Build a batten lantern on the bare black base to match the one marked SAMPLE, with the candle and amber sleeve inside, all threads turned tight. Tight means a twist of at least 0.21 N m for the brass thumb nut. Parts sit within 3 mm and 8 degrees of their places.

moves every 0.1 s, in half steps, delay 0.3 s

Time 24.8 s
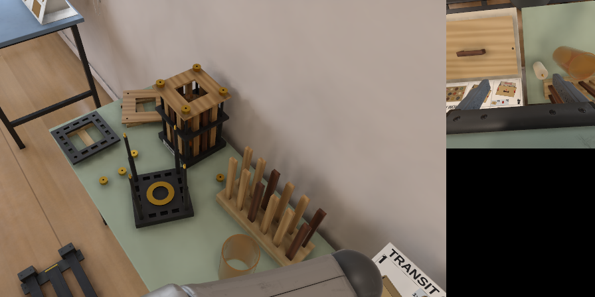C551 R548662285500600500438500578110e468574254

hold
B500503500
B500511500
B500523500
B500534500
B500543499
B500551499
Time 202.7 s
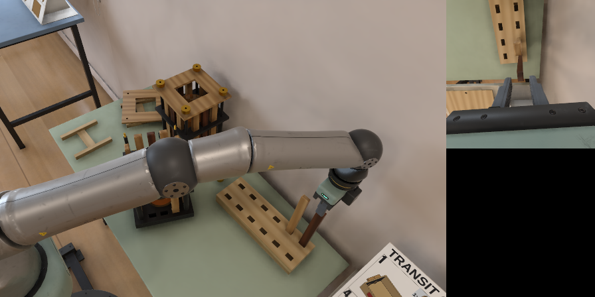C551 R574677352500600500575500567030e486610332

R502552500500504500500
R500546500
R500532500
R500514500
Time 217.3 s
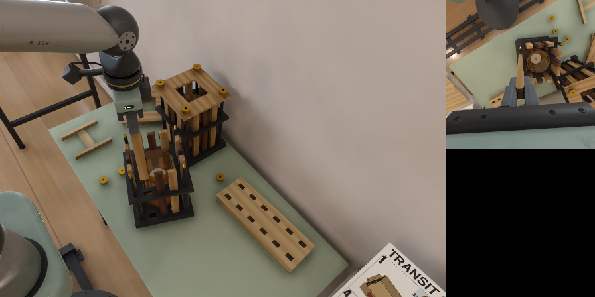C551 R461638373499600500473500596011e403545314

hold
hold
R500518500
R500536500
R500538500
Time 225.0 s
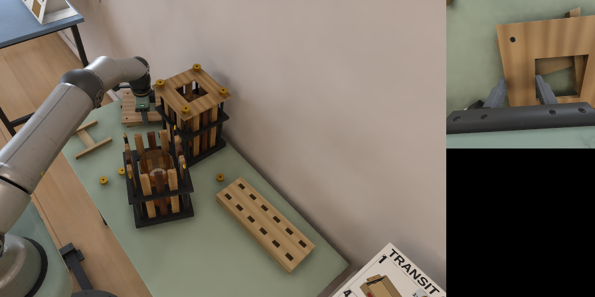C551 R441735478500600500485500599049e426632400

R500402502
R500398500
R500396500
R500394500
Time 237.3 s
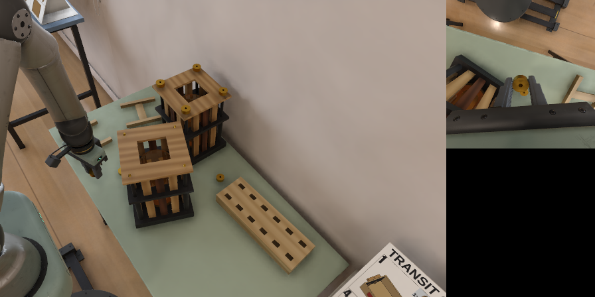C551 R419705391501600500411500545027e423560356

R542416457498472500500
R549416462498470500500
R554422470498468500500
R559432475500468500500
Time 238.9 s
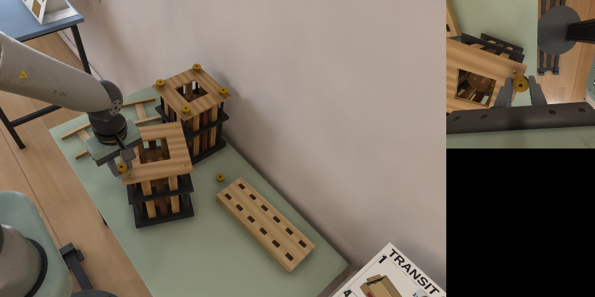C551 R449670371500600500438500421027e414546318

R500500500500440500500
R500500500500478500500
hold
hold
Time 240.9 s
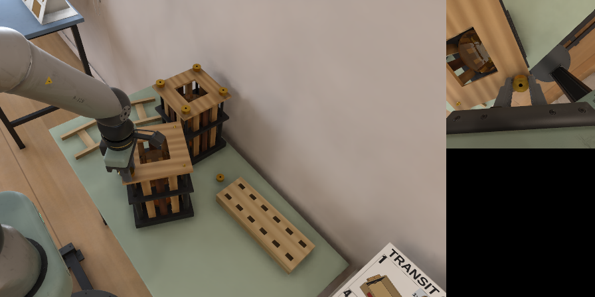C551 R453674371500600500479500402027e421548320

R498502500500540500500
R498502500500536500500
R498502500500536500500
R498502500500542500500
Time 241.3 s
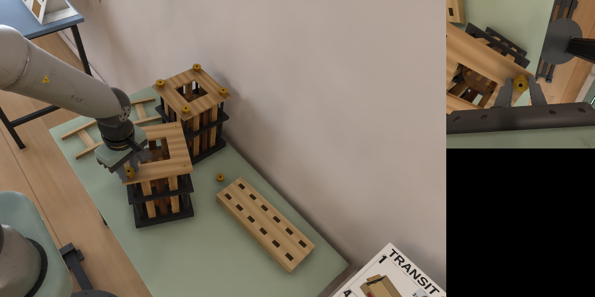C551 R453674371500600500434500424027e420548321

R498502500502566500500
R498502500502592500500
R498502500500606500500
R498502500500608500500
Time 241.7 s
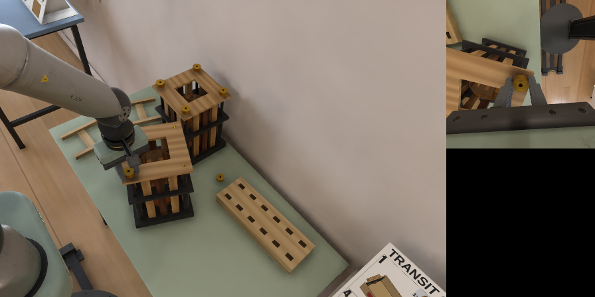C551 R453674371500600500414500449027e419548322

R498502500500608500500
R500502500500602500500
R500502500500578500500
R500502500500550500500
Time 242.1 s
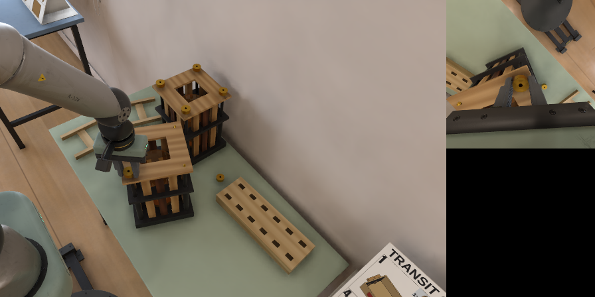C551 R453675371500600500403500526027e418548323

R500502500500538500500
R500502500500538500500
R500502500500536500500
R500502500500540500500
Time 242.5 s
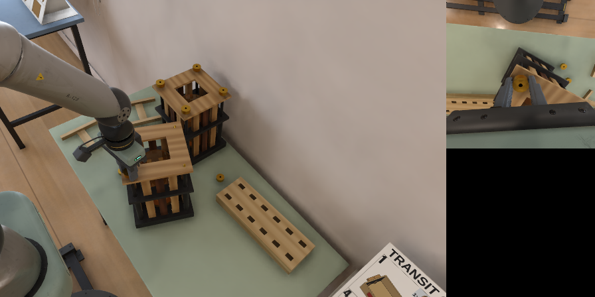C551 R453675371500600500429500571027e417548324

R500502500500566500500
R500502500500594500500
R500502500500606500500
R500502498500602500500
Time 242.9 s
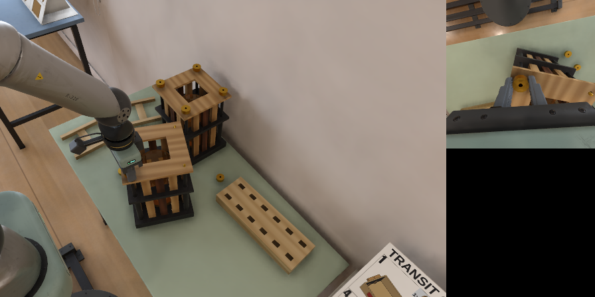C551 R453675371500600500455500589027e417547324

R500502498500578500500
R500502498500550500500
R500502498500538500500
R500502498500536500500
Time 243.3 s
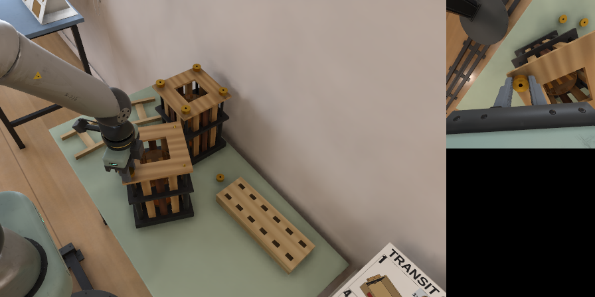C551 R453675371500600500528500596027e416547325

R500502498500536500500
R500502498500542500500
R500502498500566500500
R500502498500592500500
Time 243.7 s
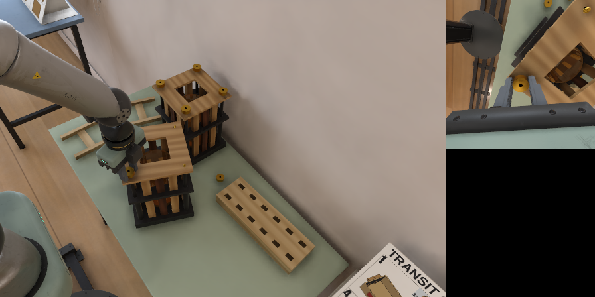C551 R453675371500600500555500583027e415547325

R500502498500606500500
R500502498500608500500
R500502498500606500500
R500502498500600500500
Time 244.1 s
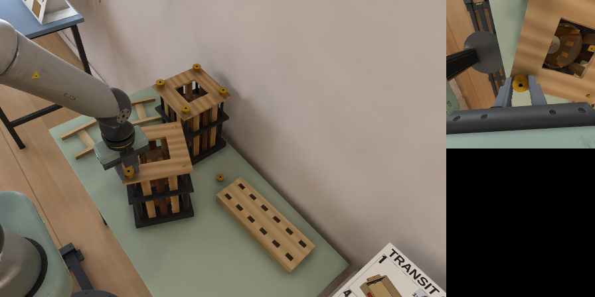C551 R453675371500600500591500541027e414547326

R500500498500562500500
R500500498500522500500
hold
hold
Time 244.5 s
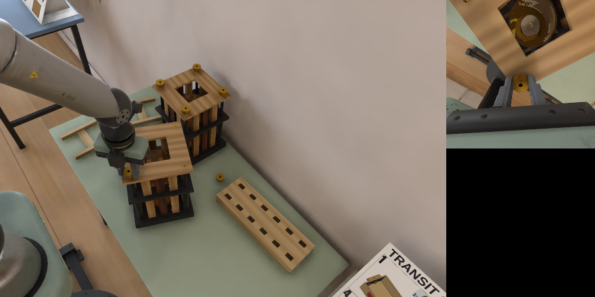C551 R453675371500600500595500467027e414547327

R498502498500470500510e507500495
R498502498500436500500
R500500500500414500500
R500500500500400498500
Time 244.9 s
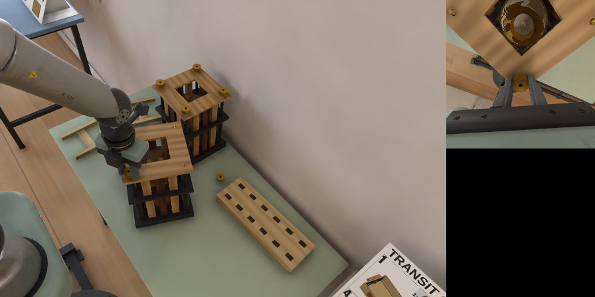C551 R453675371500600500594500466028e414547326

R500500500500394500500
R500500500500394500500
R502500500500394500500
R500500500500392500500
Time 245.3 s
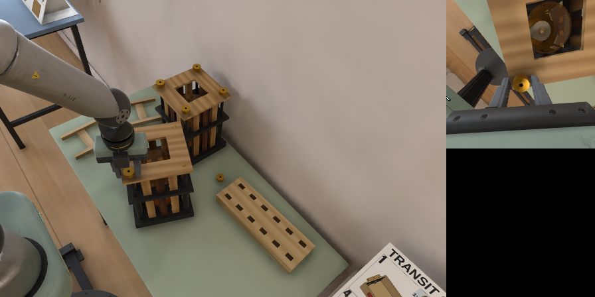C551 R453675371500600500594500534037e415547325

R500500500500392500500
R500500500500394500500
R500500500498394500500
R500500500498394500500
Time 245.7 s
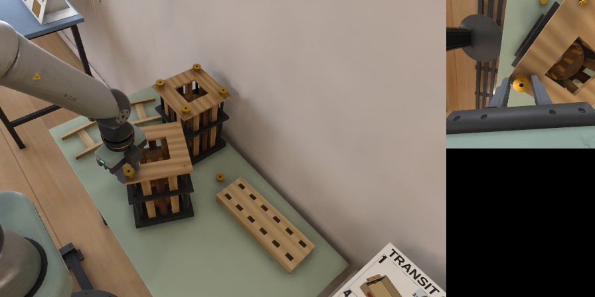C551 R453675371500600500538500592037e416547324

R500500500500394500500
R500500500500394500500
R500500500500394500500
R500500500500392500500
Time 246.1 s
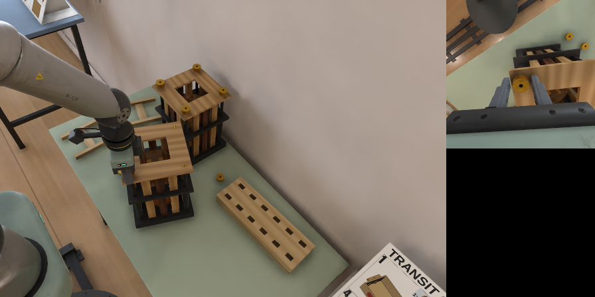C551 R453675371500600500459500591037e417547324

R500500500500392500500
R500500500500394500500
R500500500500394500500
R500500500500394500500e513502490
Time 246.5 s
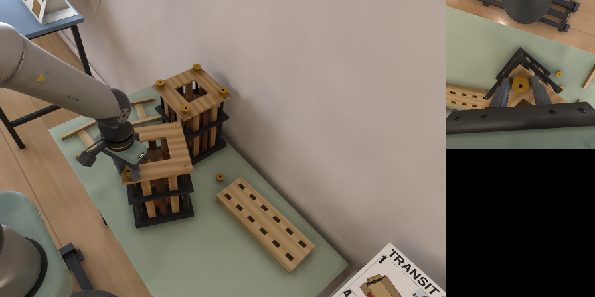C551 R453675371500600500405500531037e418548323

R500500500500394500500
R502500500500394500500
R500500500500392500500
R500500500500392500500
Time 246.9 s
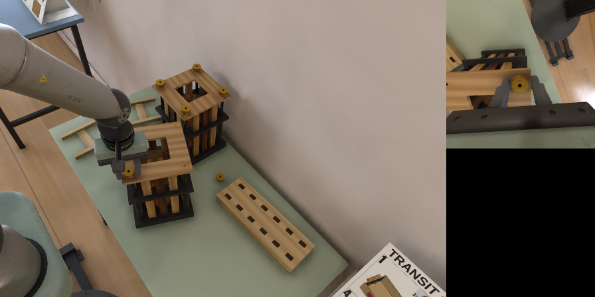C551 R453675371500600500412500452037e420548321

R500500500500394500500
R500500500500396500500
R500500500500410500500
R500500500500428500500
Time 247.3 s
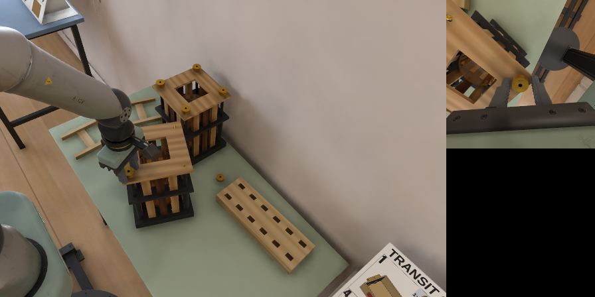C551 R453675371500600500477500403037e422548319

R500500500500458500500
R500500500500492500481
R500500500500530500500
R500500500500560500500
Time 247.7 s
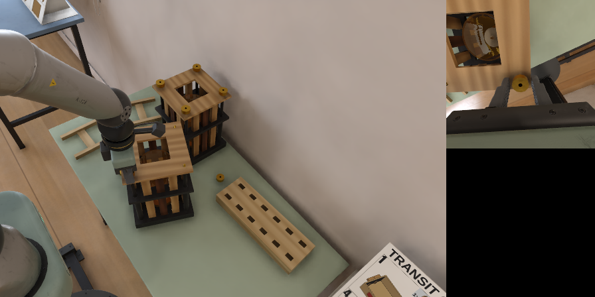C551 R453675371500600500538500407037e424549318

R500500500500584500500
R500500500500602500500
R500500498500606500500
R500500498500606500500
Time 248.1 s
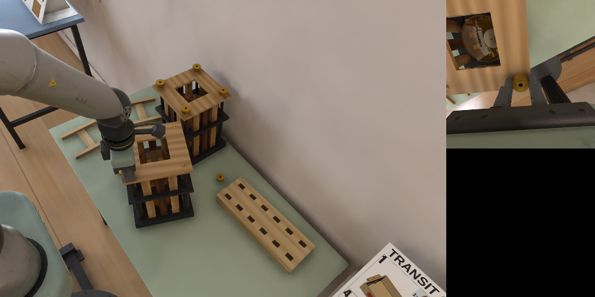C551 R453675371500600500509500400027e423548319

R500500498500608500500
R500500498500608500500
R500500498500606500500
R500500498500606500500
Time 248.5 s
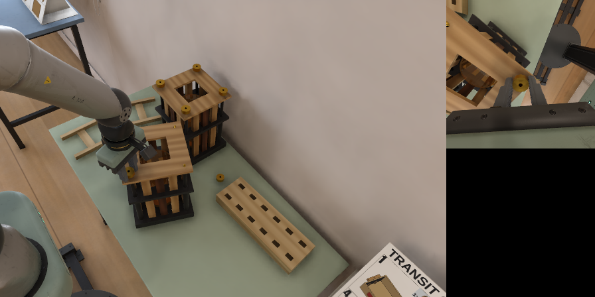C551 R453675371500600500434500425027e420548321

R500500498500608500500
R500500498500608500500
R500500498500606500500
R500500498500606500500
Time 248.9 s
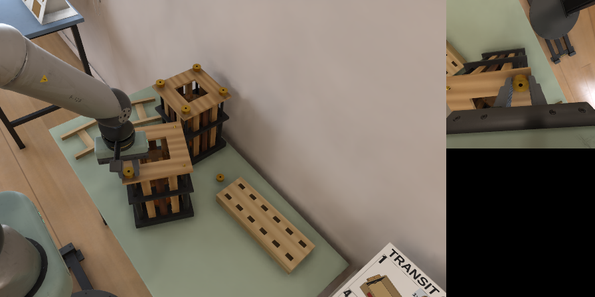C551 R453675371500600500400500498027e418548322

R498500498500606500500
R498500498500608500500
R498500498500608500500
R498500498500606500500
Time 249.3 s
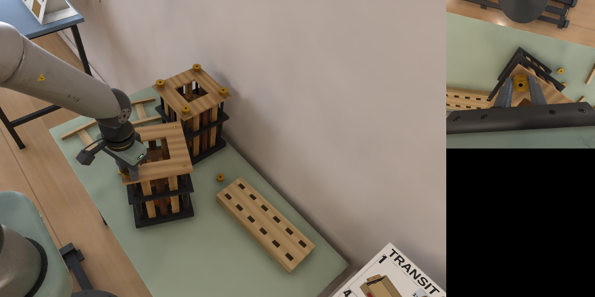C551 R453675371500600500431500572027e417548324

R498500498500606500500
R498500498500606500500
R498500498500606500500
R498498498500608500500
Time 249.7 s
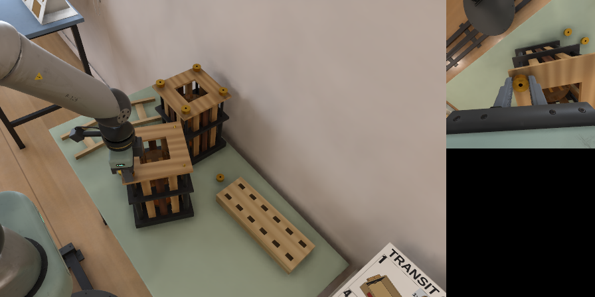C551 R453675371500600500516500599027e416547325

R498498500500608500500
R498498500500606500500
R498498500500606500500
R498498500500604500500
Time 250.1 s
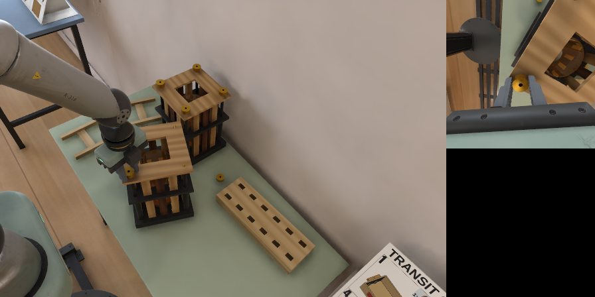C551 R453675371500600500577500563027e415547326

R498498500500592500500
R500498500500572500500
R500498500500542500500
hold
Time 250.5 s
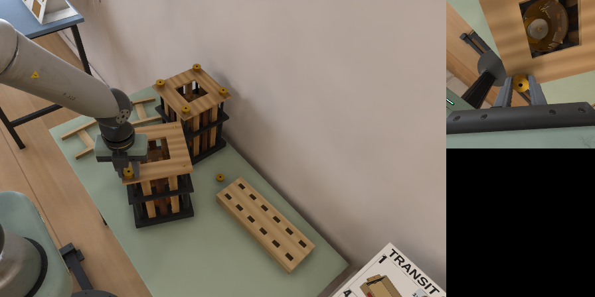C551 R453675371500600500599500489027e414547327

hold
hold
hold
hold
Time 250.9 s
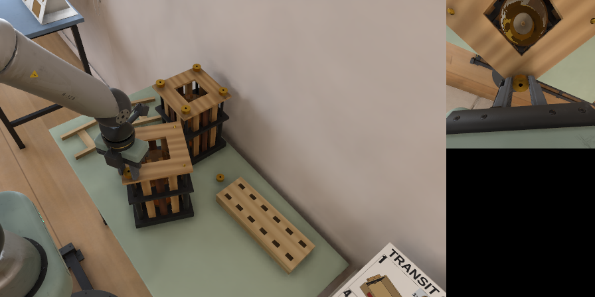C551 R453675371500600500593500463027e414547327

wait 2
R500496500500470500510
R500496500500436500509
R500498500500414500500
R500500500500400500500
R500500500500394500500
R500500498500394500500e509500491
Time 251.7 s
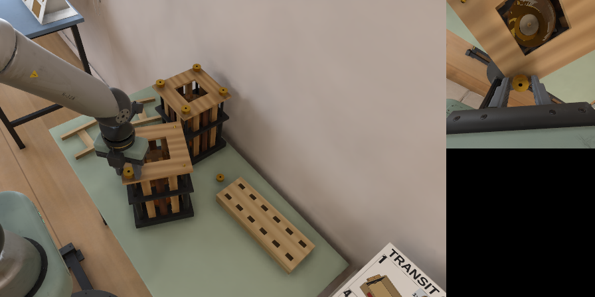C551 R453675371500600500600500504036e414547326

R500500498500394500500
R500500500500394500500
R498500502500392500500
R500502500498394500500
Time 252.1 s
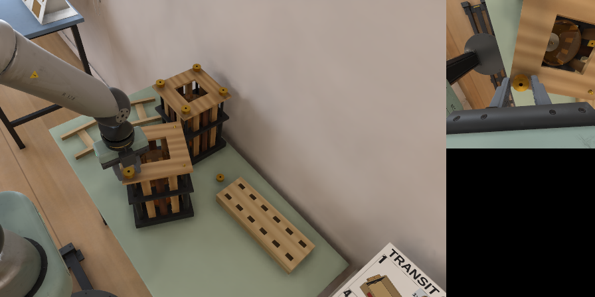C551 R453675371500600500573500569036e415547325

R500500500498394500500
R500500500500392500500
R500500500500394500500
R500500500500394500500
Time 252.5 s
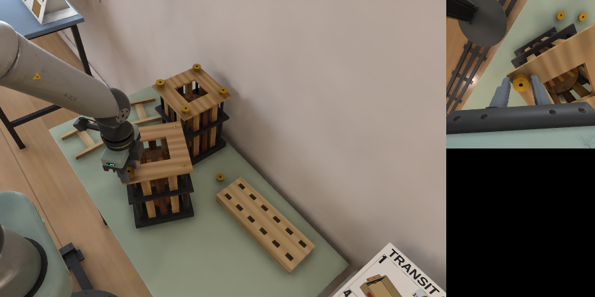C551 R453675371500600500499500600036e416547324

R500500500500394500500
R500500498498394500500
R500500500498392500500
R500500502500392500500
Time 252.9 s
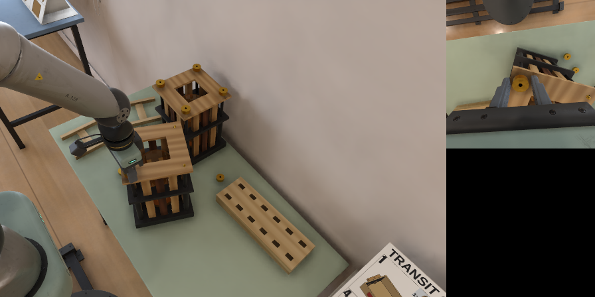C551 R453675371500600500426500567036e417547323

R500500500500394500500
R500500498500394500500
R500500500500394500500
R500500500500394500500e513502490
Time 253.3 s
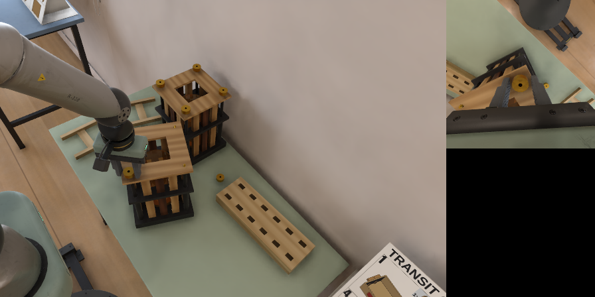C551 R453675371500600500400500490036e418548322

R500500500500394500500
R502500500500394500500
R500500500500392500500
R500500500500396500500
